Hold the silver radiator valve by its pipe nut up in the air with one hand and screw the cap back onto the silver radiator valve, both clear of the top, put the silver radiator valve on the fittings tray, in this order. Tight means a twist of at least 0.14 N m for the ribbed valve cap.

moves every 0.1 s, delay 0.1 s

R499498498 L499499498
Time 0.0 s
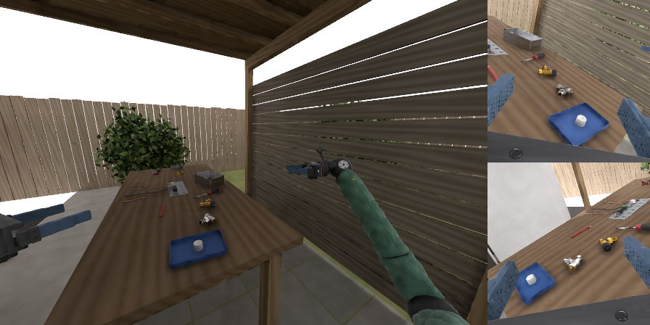C513 R551551429402507517518510598110e637636337 L404551335539507592592492462110e340653233

Re507493499
Re521482493
Re530473489
Re531470488
Re529469489
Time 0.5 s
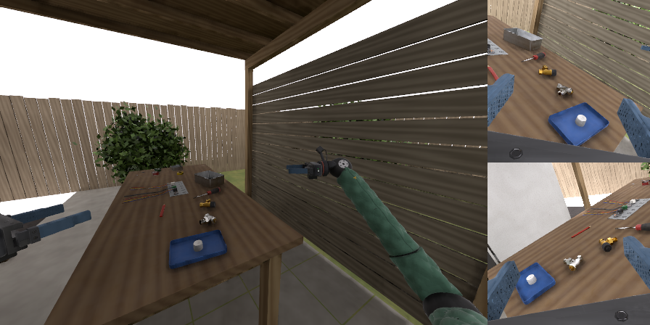C513 R551551429402507517518510598110e645629334 L404551335539507592592492462110e340653233

Re526468490 L499499499
Re524467490
Re521468491
Re519468492
Re516470493
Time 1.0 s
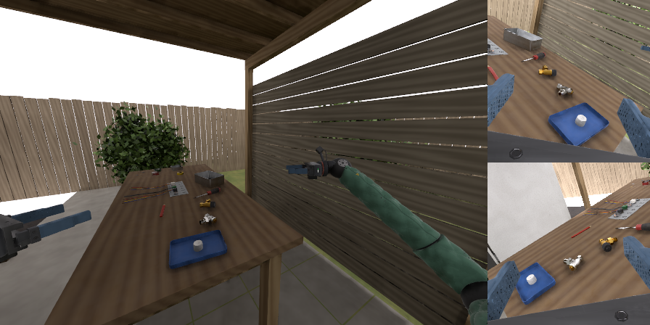C513 R550551429402507517518511598110e660612327 L404551335539507592592492462110e340653233

Re515467494
Re512470495
Re510471496
Re508476496
Re506476498
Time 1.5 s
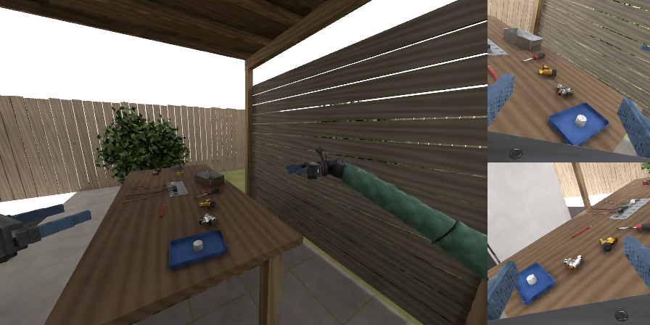C513 R550551429402507517518511598110e668595322 L404551335539507592592492462110e340653233

Re504480499
Re503484499
hold
hold
hold
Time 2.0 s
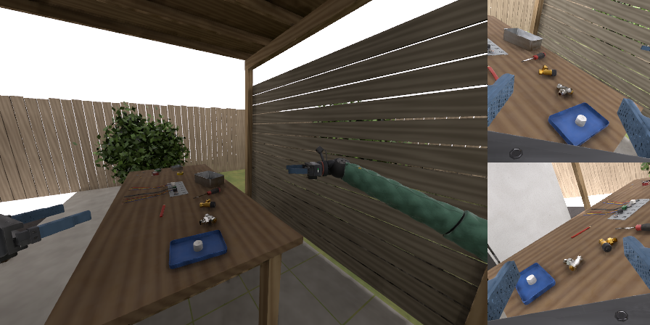C513 R550551429402507517518510598110e672584320 L404551335539507592592492462110e340653233

hold
Le498498498
Le487488487
Le478478477
Le474471472
Le475469472
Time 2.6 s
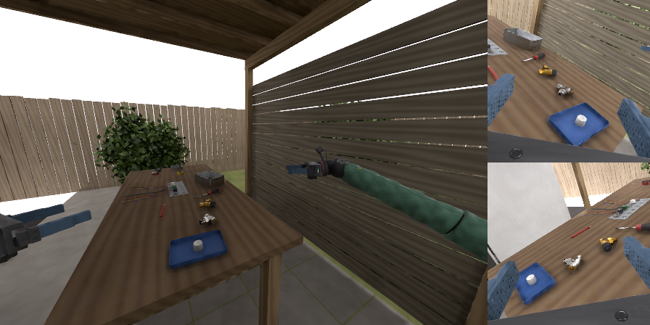C513 R550551429402507517518511598110e672584320 L404551335539507592592492462110e335648227

Le476468473
Re497502504 Le478467474
Le480466475
Le482466477
Le483465478
